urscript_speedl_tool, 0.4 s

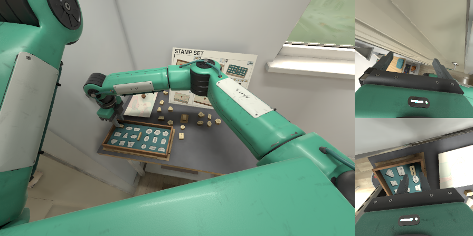R -280 493 361, -1 100 -1, 20 1 98, 30. L -328 -206 40, -66 53 -54, 1 72 70, 110. Base. Head -12 52. Camera 560, 0 79 61, 100 0 0

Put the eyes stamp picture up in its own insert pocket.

speedl(in_tool([-0.182, 0.056, -0.002, 0.03, -0.09, 1.23]), a=5) # right
rq_move(185) # right
speedl(in_tool([0.000, 0.000, -0.001, 0.00, 0.00, 0.00]), a=5) # left
rq_move(0) # left
set_base([0.000, 0.000, 0.000])
set_head([0.00, 0.00])
